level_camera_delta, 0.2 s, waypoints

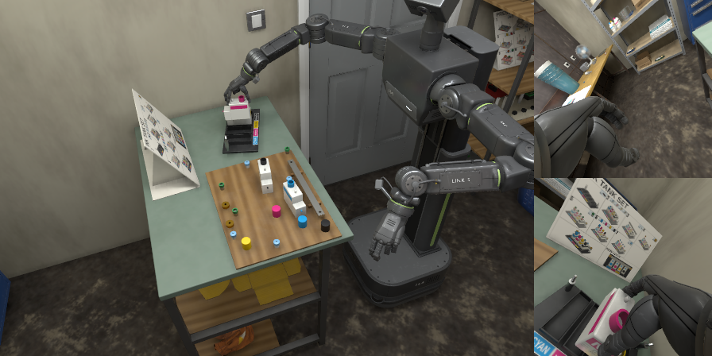R -192 939 1473, 0 100 -1, -100 0 0, 79, tips 13 -7 104, 20 86 105, 5 83 106, -9 36 47, -19 36 42. L 235 893 647, 0 100 0, 61 0 79, 39, tips 13 -14 104, 20 -65 105, 5 -65 105, -8 -34 56, -18 -33 50. Base. Camera 1127, -5 69 72, 100 7 0

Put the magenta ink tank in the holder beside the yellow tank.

R499551503500501500485t502545498i500482502m500482499r500500500l500500500 L500500500500500500501t500499500i500501500m500500500r500500500l500500500 B500500500
